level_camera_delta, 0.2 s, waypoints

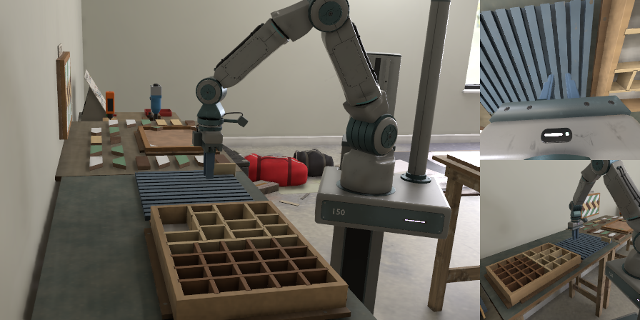R -66 410 1362, -1 100 0, 25 0 -97, 21. Base. Camera 502, 1 26 96, 100 -5 0

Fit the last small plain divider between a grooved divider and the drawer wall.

R521500655500500500500 B500500500
